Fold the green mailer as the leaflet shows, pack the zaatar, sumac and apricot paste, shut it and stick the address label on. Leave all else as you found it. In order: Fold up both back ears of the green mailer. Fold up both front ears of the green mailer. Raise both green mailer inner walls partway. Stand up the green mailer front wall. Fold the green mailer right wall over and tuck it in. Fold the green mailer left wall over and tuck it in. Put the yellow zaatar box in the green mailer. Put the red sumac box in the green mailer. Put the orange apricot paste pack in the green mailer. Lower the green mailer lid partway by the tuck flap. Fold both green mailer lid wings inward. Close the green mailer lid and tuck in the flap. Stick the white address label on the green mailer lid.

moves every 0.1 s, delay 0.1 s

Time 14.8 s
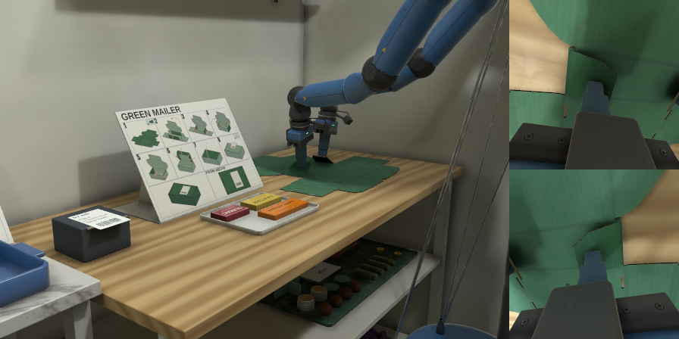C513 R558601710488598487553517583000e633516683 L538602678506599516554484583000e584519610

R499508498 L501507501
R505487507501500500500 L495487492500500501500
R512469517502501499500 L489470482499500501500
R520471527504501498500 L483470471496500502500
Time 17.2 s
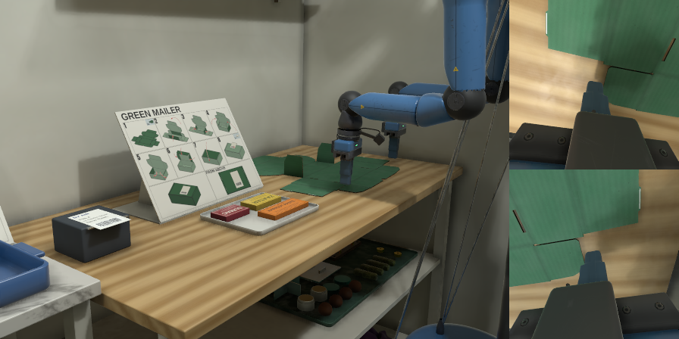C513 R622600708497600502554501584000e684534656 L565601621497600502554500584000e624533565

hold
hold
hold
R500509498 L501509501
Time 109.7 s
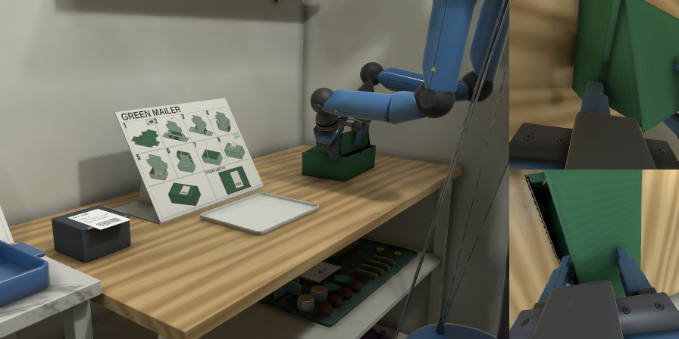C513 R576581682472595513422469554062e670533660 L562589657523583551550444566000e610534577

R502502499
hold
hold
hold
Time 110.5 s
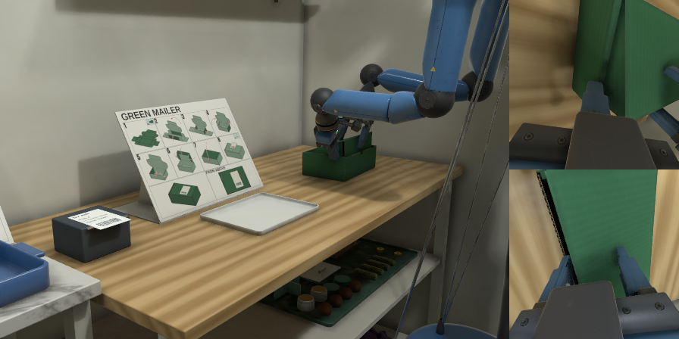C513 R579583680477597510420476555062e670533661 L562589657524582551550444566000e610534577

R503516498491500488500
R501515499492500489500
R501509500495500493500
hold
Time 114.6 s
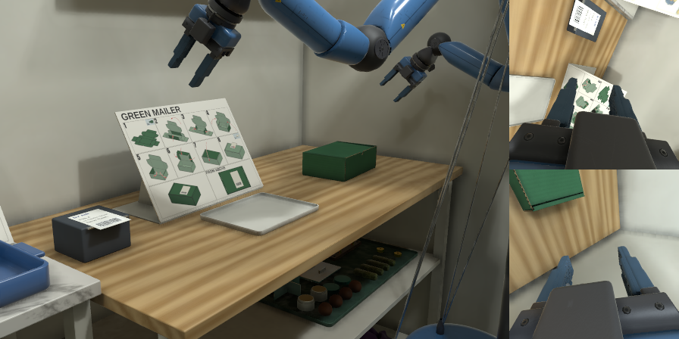C513 R617543714444571543443429543066e703529637 L463514509443579524427438531048e558503535

R500500501
hold
hold
hold
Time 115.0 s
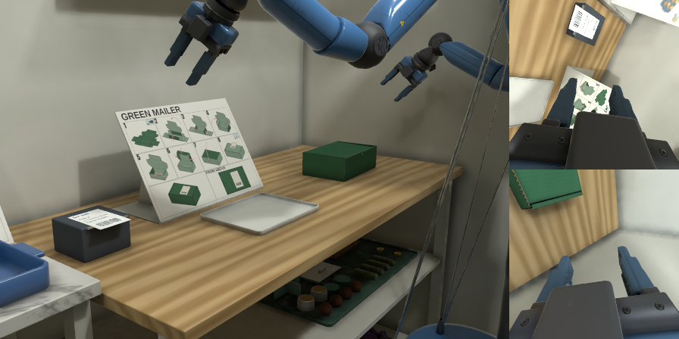C513 R617543715444570543444429542066e704528636 L463514508443579523427438530048e557501534

R500499498
R501499498
R501499499
hold
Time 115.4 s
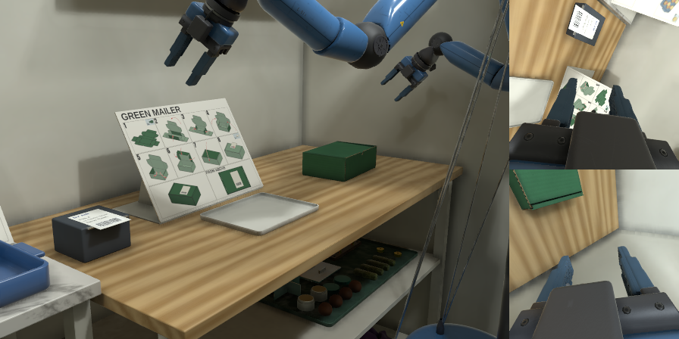C513 R617542714444570543444429542066e704528636 L463515508443579523427438530048e557501534

hold
hold
B498502498
B494506495
L500500499 B490511491
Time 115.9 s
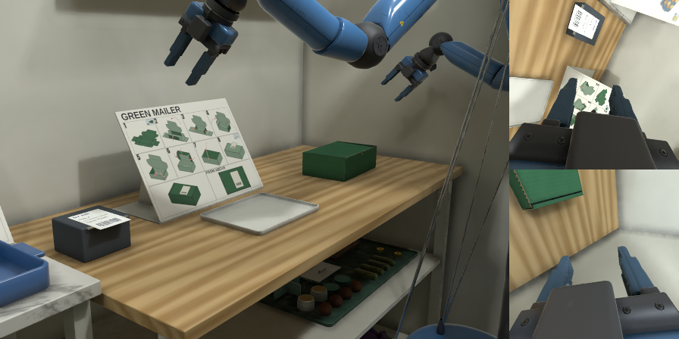C513 R617543714444570543444429543066e704528636 L463514509443579524427438530048e557501534

B486516487
B483520484
B480524482
B477527479
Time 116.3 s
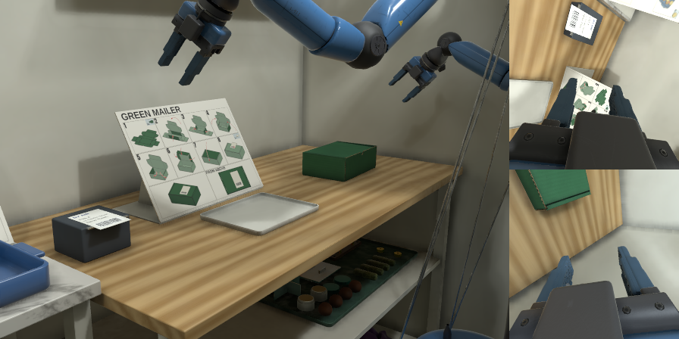C513 R623542706446570546446429545066e706528625 L460514507444579526429438533048e555501529

B475529476
B474530475
B473532475
B472533474
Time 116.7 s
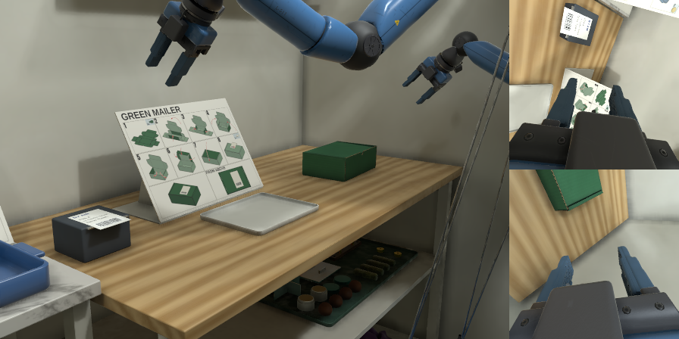C513 R631542691449570550449429549066e708528606 L454514505446579530431438538048e551501521

B472533474
B473532475
B475530476
B476528477
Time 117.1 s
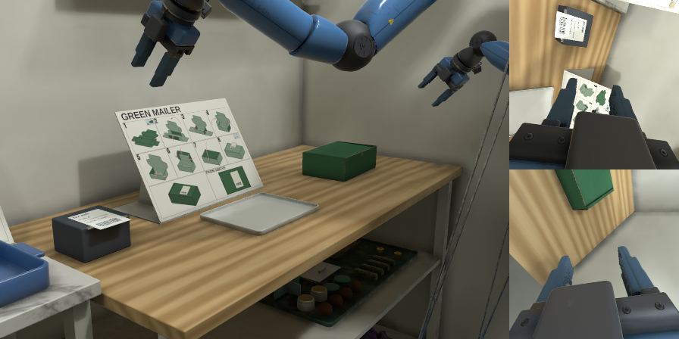C513 R639542674453570554453429553066e709528583 L447515502449579534434438544048e545501511

B478525480
B481521483
B485517486
B488514489
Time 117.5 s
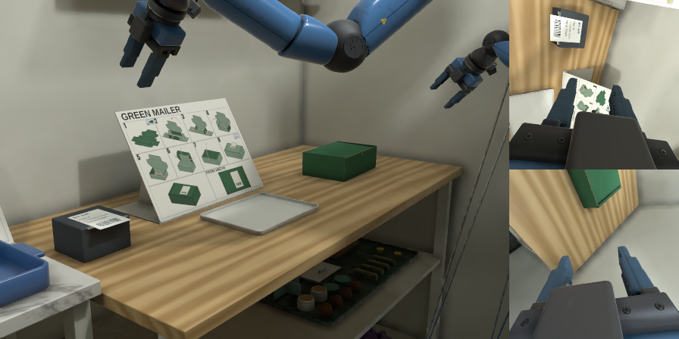C513 R644542661457570556457429555066e708528565 L442515502451579537437438547048e541501504

B492510492
hold
hold
hold
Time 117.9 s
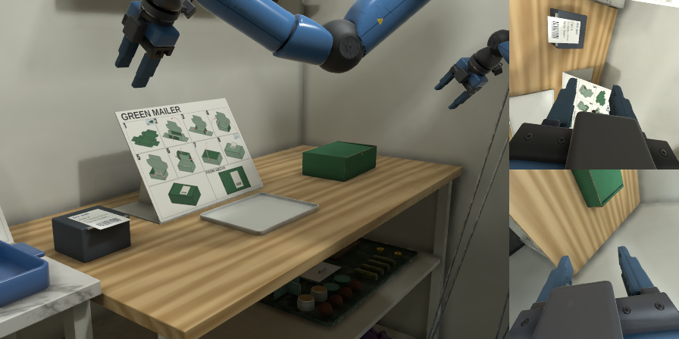C513 R645542657458570557458429556066e707528559 L440515501452579538438438549048e538501501

hold
hold
hold
hold
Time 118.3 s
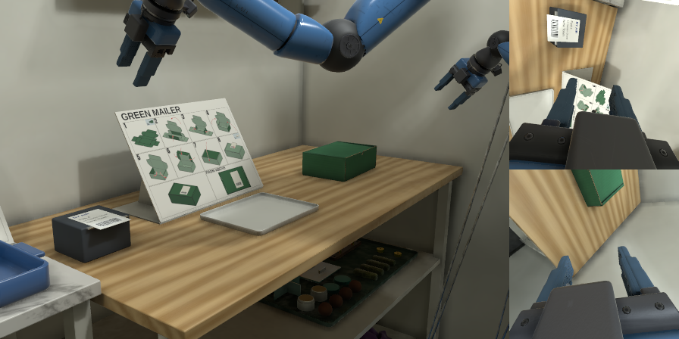C513 R645543658458570557458429556066e708528559 L441514502452579538438438549048e539501501

hold
hold
hold
hold
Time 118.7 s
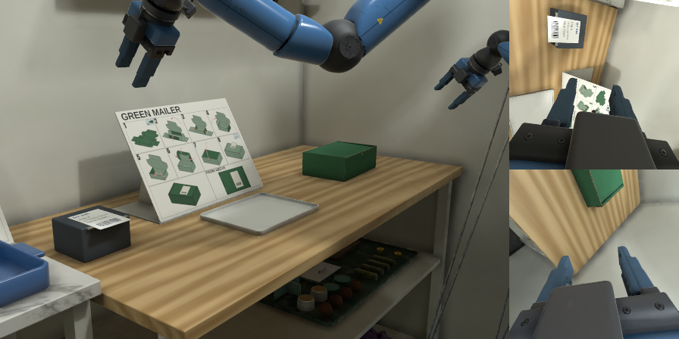C513 R645542658458570557458429556066e707528559 L441515502452579538438438549048e539501501

R500501500 L500501500
R500505499e500505500 L500505499e500505500
R500510499e500512500 L500511499e500512500
R500515500e500517500 L500516500e500517500
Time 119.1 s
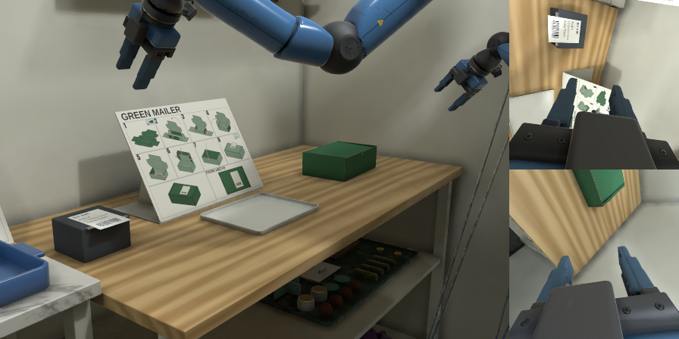C513 R645544658458570557458429556066e708529559 L441516502452579538438438549048e539502501

R500520501e500519500 L500519501e500519500
R500524501e501520499 L500523501e501521500
R500525500e501519498 L500524500e501522500
R500522500e501519499 L500522499e501521500
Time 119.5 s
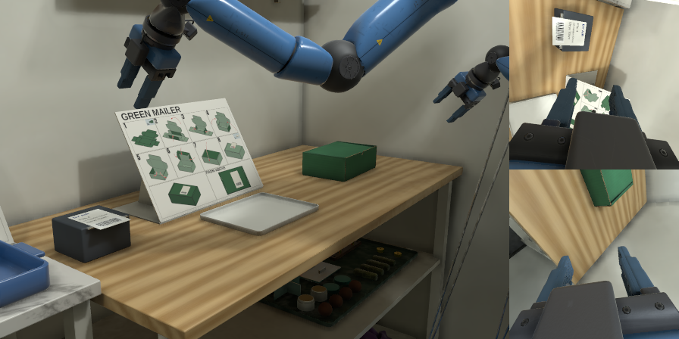C513 R645554658458570557458429556066e708537559 L441526502452579538438438549048e539510501

R501519499e500519500 L500519499e500520500
R501519499e500520500 L500519500e500520500
R500520500e500521500 L500520500e500521500
R500521501e500521500 L500521500e500521500
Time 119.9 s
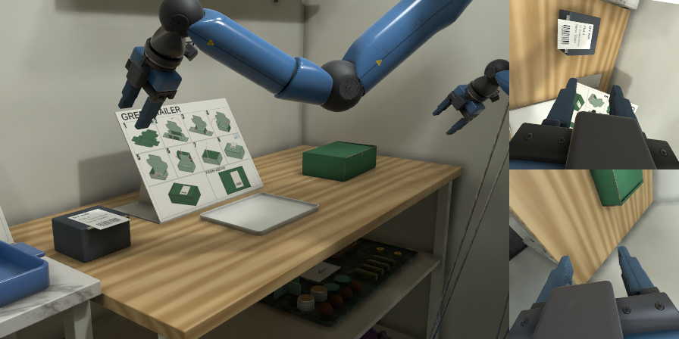C513 R645563658458570557458429556066e708546558 L441535502452579538438438549048e539520501

R500520500e500521500 L501519500e500520500
R500519500e500520500 L501519500e500520500
R500519500e500520500 L500519500e500520500
R500519500e500520500 L500519500e500520500
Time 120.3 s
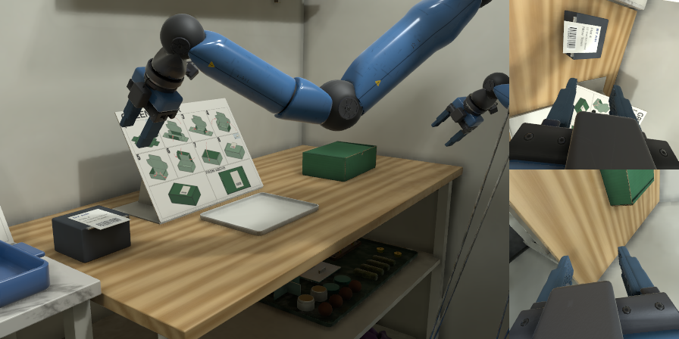C513 R645572658458570557458429556066e708555558 L441544502452579538438438549048e539529501

R500520500e500520500 L500519500e500520500
R500520500e500520500 L500519500e500520500
R500520500e500520500 L500520500e500520500
R501519500e500520500 L500519500e500520500
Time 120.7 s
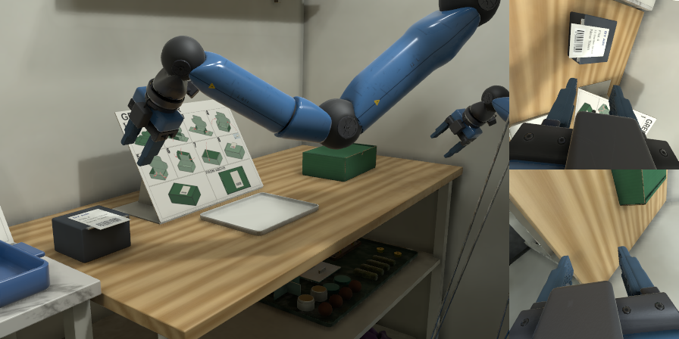C513 R645581658458570557458429556066e708564558 L441553502452579538438438549048e539538501

R501519500e500520500 L500519500e500520500
R500520500e500520500 L500520500e500520500
R500520500e500520500 L500520500e500520500
R500517500e500521501 L500517500e499519500
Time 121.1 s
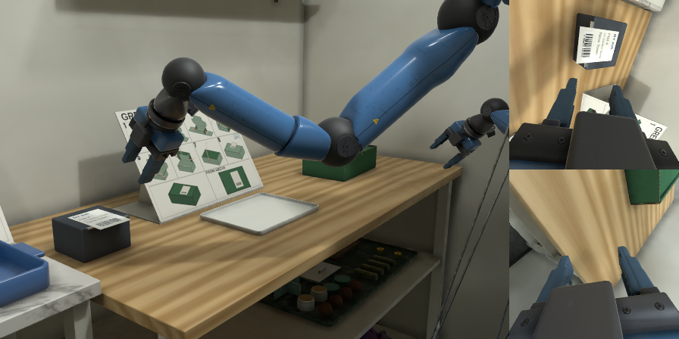C513 R645590658458570557458429556066e708573558 L441562502452579538438438549048e539547501

R500511500e499520502 L500511500e498517500
R500506500e499512502 L501505500e499509500
R500502500
hold
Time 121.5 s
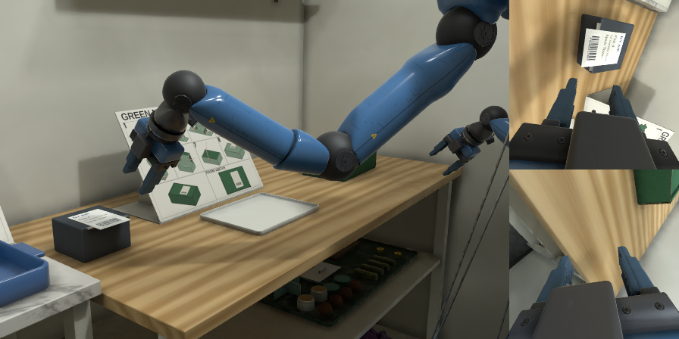C513 R645595658458570557458429556066e707581559 L441567502452579538438438549048e538554501

L500501500
hold
hold
L497511499504500506500
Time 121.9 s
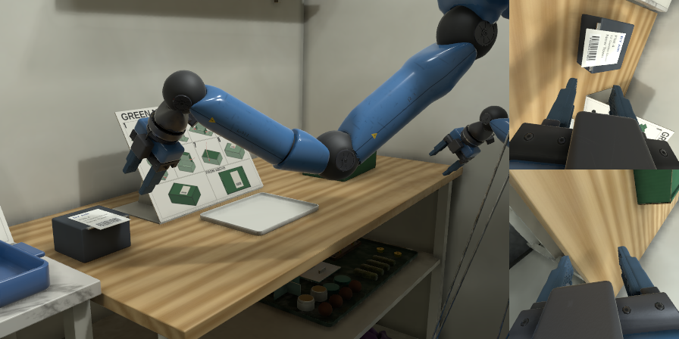C513 R645595658458570557458429556066e707581559 L441567502452579538438438549048e539553501

L494521496509500511500
L493524494511500513500
L493523494510499513500
L493523495510499513500
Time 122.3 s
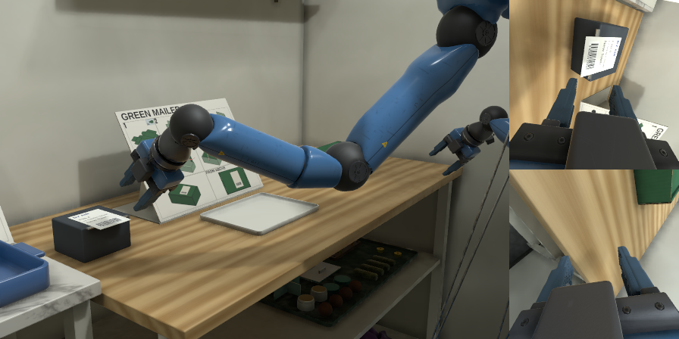C513 R645595658458570557458429556066e707581559 L438575500440565547449424540048e544558499

L493523496510500513500
L491520499509500512500
L488516502507499509500
L486510506504499505500
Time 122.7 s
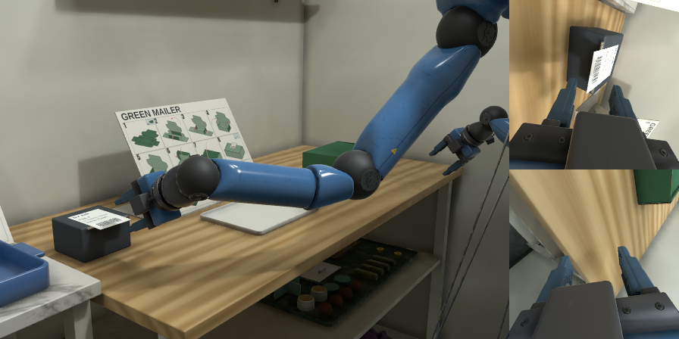C513 R645595658458570557458429556066e707581559 L434584499430546555464411528048e549562498

L485504510
L485501512
L487501512
L492500507
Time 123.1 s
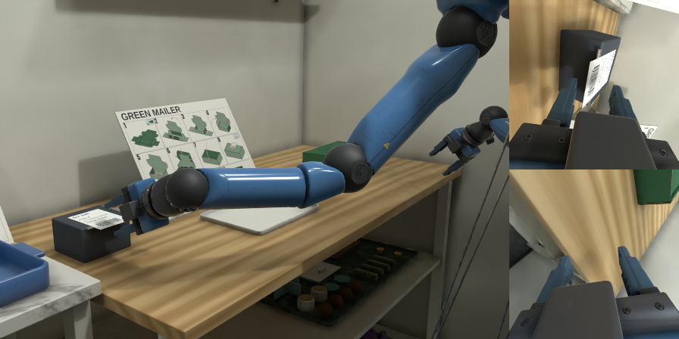C513 R645595658458570557458429556066e707581559 L427587504428542556466409526048e545559499

hold
hold
L500499500500500500460
L500500500500500500460
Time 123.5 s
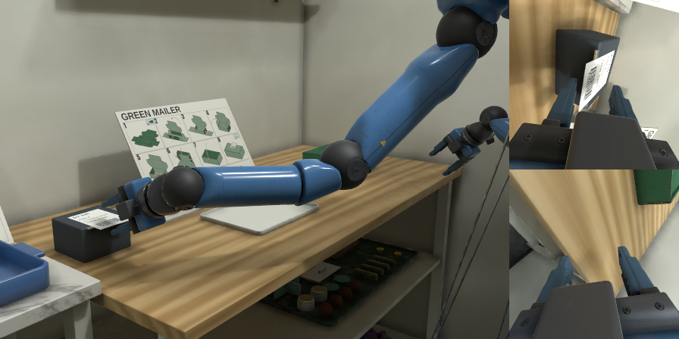C513 R645595658458570557458429556066e708581559 L426587505428542555466409526048e543558499

L500500500500500500460
hold
hold
L500499500500500500464
hold
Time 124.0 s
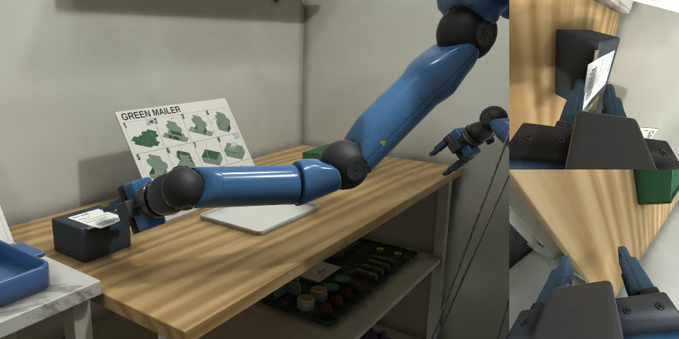C513 R645595658458570557458429556066e708581559 L426587505428542555466409526021e543558499

hold
hold
hold
hold
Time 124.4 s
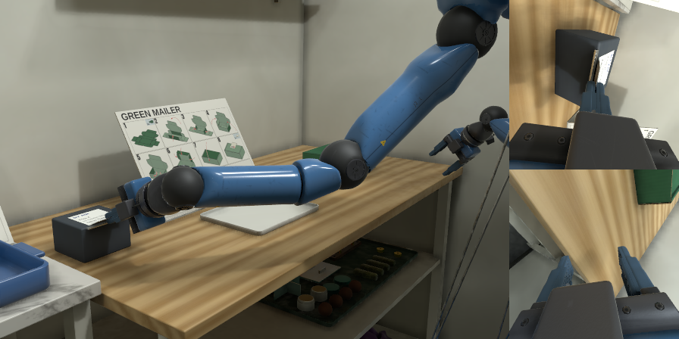C513 R645595658458570557458429556066e708581559 L426587505428543555466409526000e543557499

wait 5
L501500499
hold
hold
L505488496
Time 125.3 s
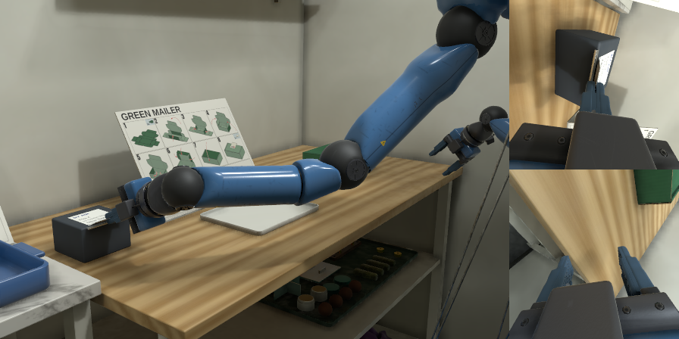C513 R645595658458570557458429556066e707581559 L426587505428542555466409526000e543558499

L509476493
L513473490
L514474490
L518476486
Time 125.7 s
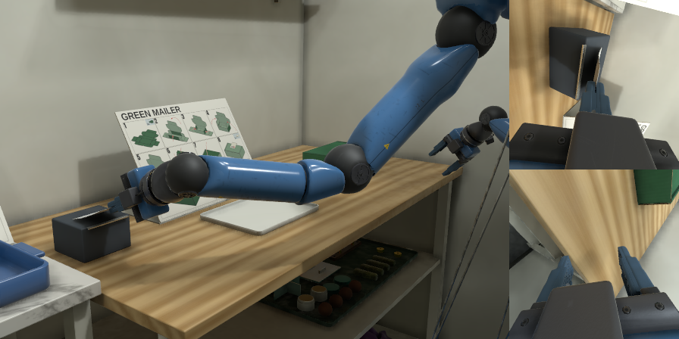C513 R645595658458570557458429556066e707581559 L429579502428542555466409526000e546560498

L523477482
L528479478
L529481477
L519489486
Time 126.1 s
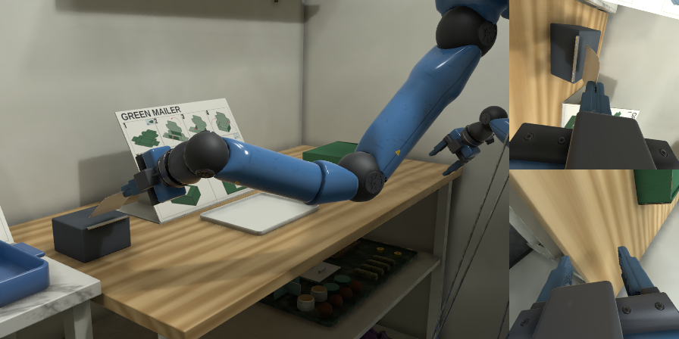C513 R645595658458570557458429556066e708581559 L439568494428543555466410526000e551563495

L506496496
hold
hold
hold
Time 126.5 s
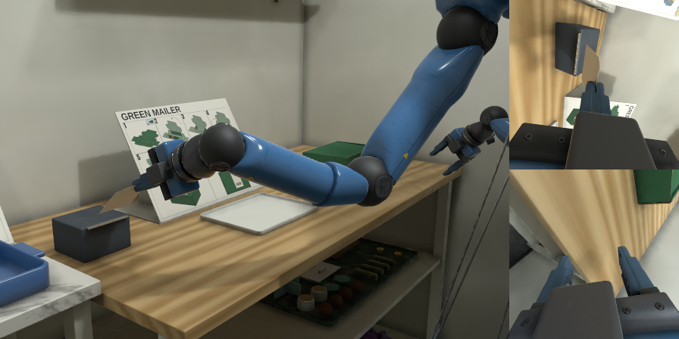C513 R645595658458570557458429556066e708581559 L444566490428543555466409526000e553565494

hold
L516500522500500501500
L531501545
L536501554501499501500
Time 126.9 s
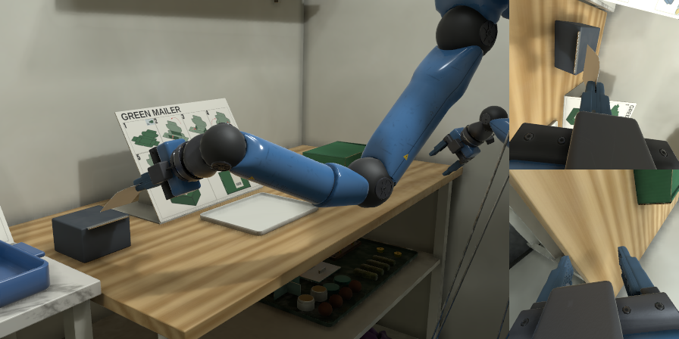C513 R645595657458570557458429556066e707581559 L447566494428542555467409526000e556567496

L536499555
L537500554
L536501552501500501500
L535501552
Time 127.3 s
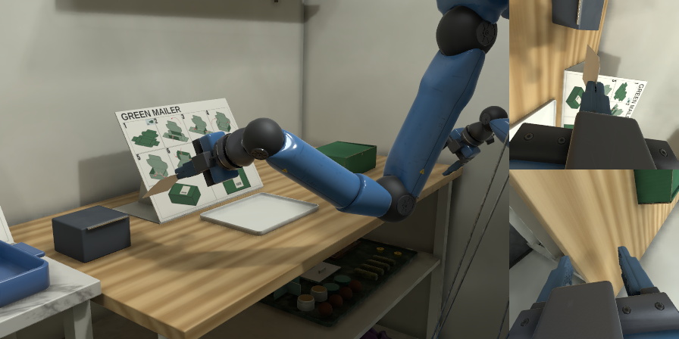C513 R645595658458570557458429556066e708581559 L463566518427541555467409525000e572579510

L535501553
L536500553501500501500
L536500553
L536501552501500501500
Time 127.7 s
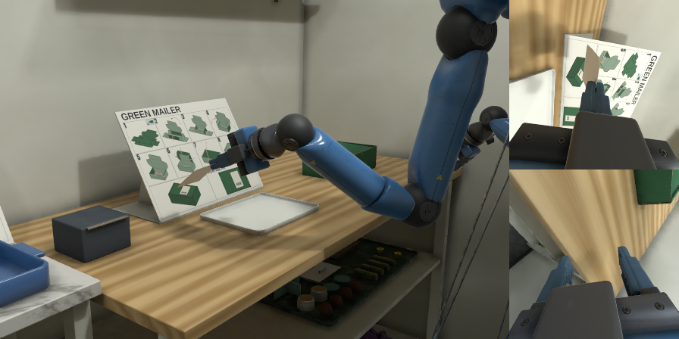C513 R645595658458570557458429556066e708581559 L478566541426540554468408524000e589585519

L536501552
L536500552501500501500
L535500552
L535501552
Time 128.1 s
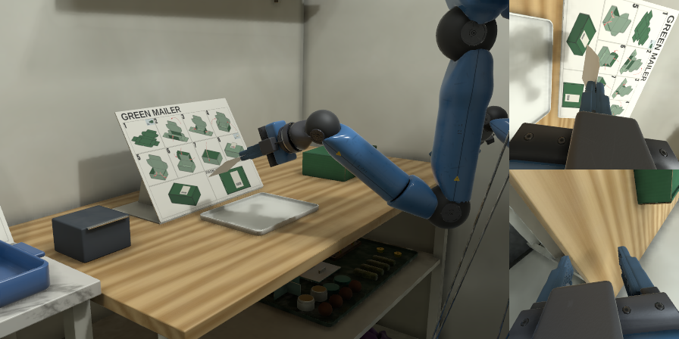C513 R645595658458570557458429556066e708581559 L494567565425538554469408523000e605586522

L535501553501500501500
L535500553
L536500552
L535500552501501501500
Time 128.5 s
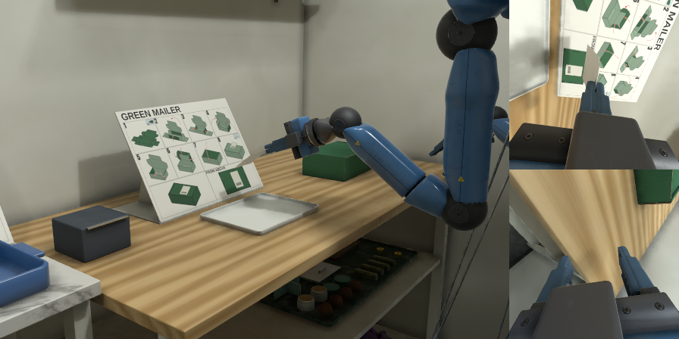C513 R645595658458570557458429556066e708581559 L510567588424537554470407522000e611586518

L535501553501500501500
L535501553
L535501552501500500500
L535501552
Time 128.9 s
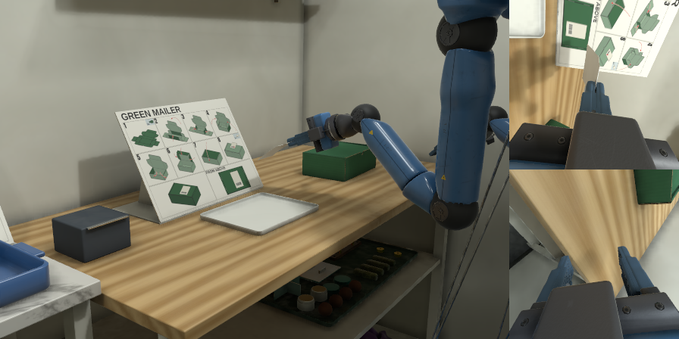C513 R645595658458570557458429556066e708581559 L525567612424536554471407521000e606586521

L536500553501500501500
L536500552
L536500552
L535501552
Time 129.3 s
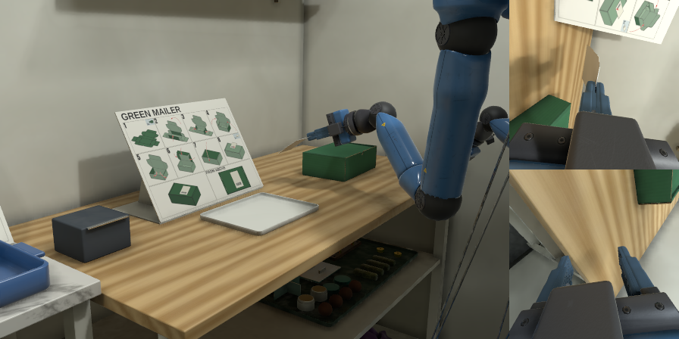C513 R645595658458570557458429556066e708581559 L541568635423534554472406519000e602585535

L535501552501500501500
L536500552
L536500552
L535500552500500500500
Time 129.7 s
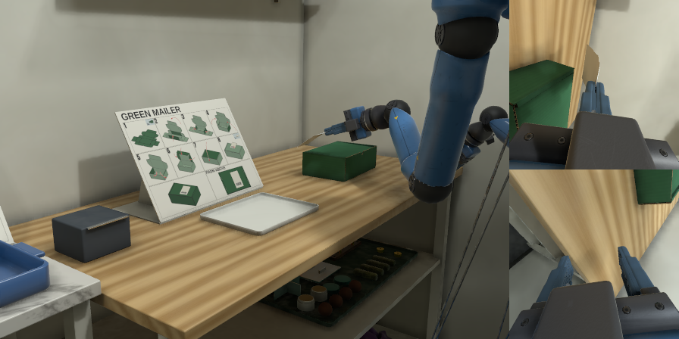C513 R645595658458570557458429556066e708581559 L557568659422533553473405518000e605580554

L536500552501500501500
L536500552
L533500548
L520500529
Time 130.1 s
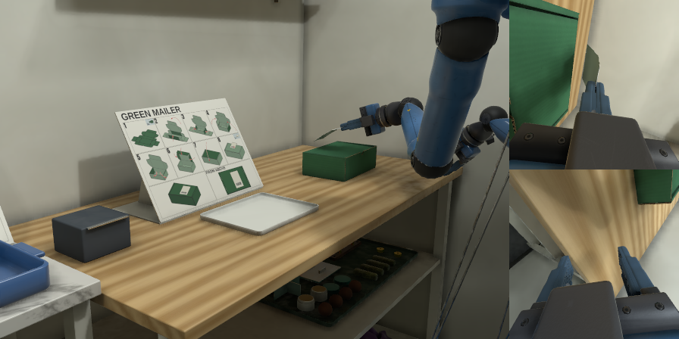C513 R645595658458570557458429556066e708581559 L573568682421531553474405517000e611570574

L506500509
hold
hold
hold
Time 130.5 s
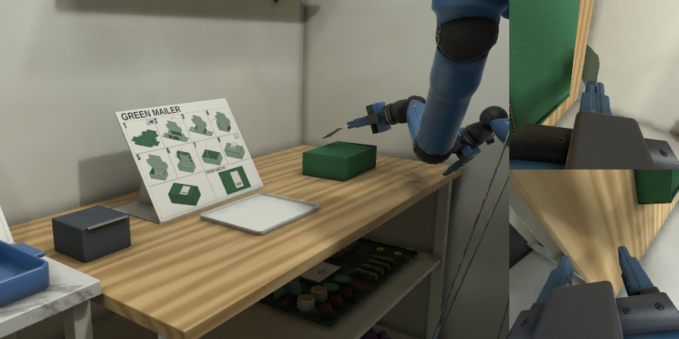C513 R645595658458570557458429556066e708581559 L578568690421531553474405518000e614564581

hold
L500501501
hold
hold
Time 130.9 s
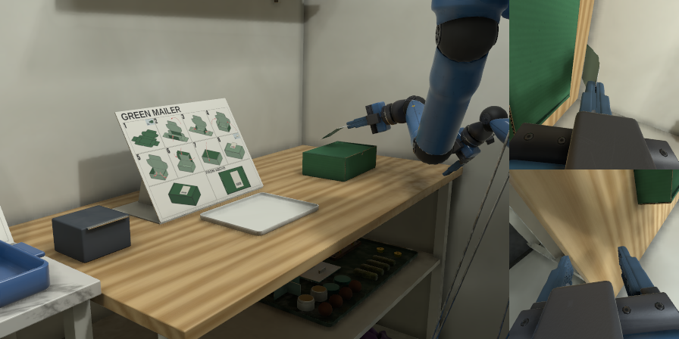C513 R645595658458570557458429556066e708581559 L578568690422531554474405518000e613564581

hold
L503512497500501500500
L507524494
L508525493500501501500
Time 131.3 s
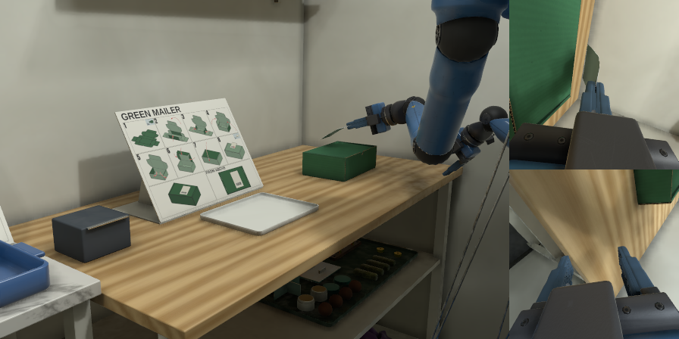C513 R645595658458570557458429556066e708581559 L578570690422531554474405518000e613565580

L508520494
L508519494
L507517494500500500514
L504510497
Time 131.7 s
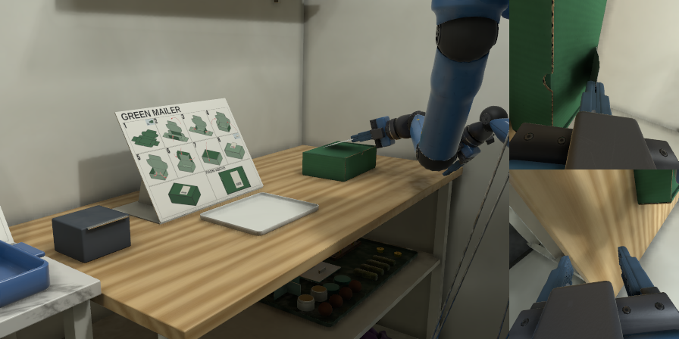C513 R645595658458570557458429556066e708581559 L582580687422531555475405518000e615568576

L501503499
hold
hold
hold
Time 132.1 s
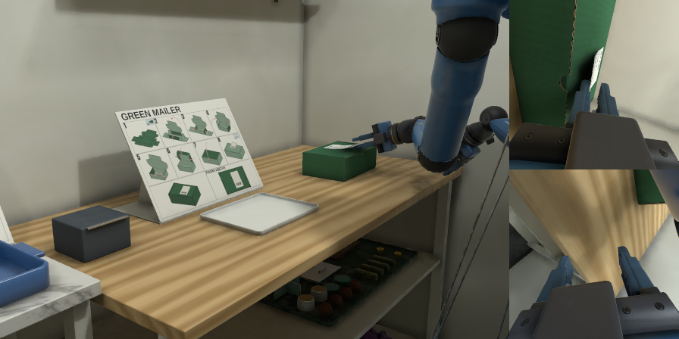C513 R645595658458570557458429556066e708581559 L583583686422531555475405518015e615568575

hold
hold
L501499499
L506497496
L512495492
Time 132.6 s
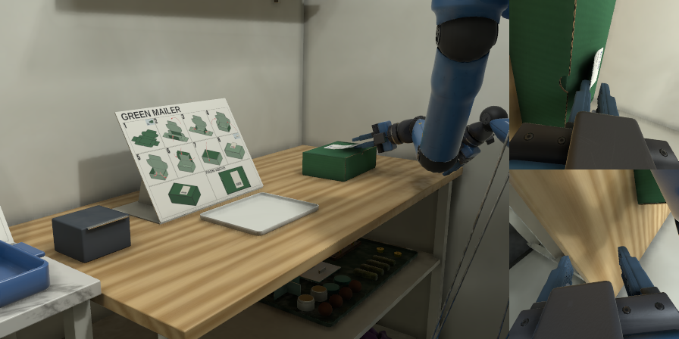C513 R645595658458570557458429556066e708581559 L583583686422531555475405518014e615568575

L514493490
L513493490
L508496494
hold
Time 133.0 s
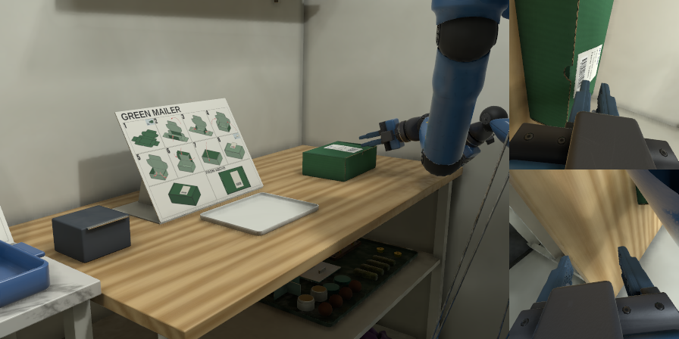C513 R645595658458570557458429556066e707581559 L589580682422531555475405518015e617570572

hold
hold
hold
hold
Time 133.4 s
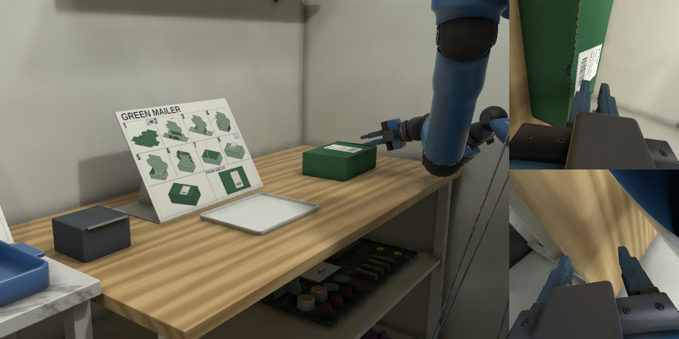C513 R645595658458570557458429556066e707581559 L589580682422531555475405518015e617570572

hold
L500499499
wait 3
L492503506496500494486
L484506512492500489500
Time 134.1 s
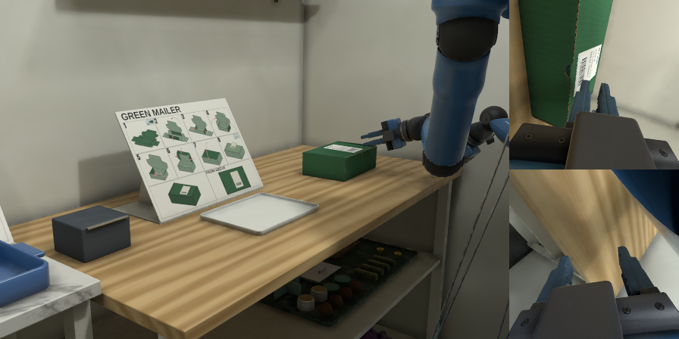C513 R645595658458570557458429556066e707581559 L589580682423532555474405519015e617571572

L483508512492500488500
L486510510494501490500
L492512506496501495500
L497513501
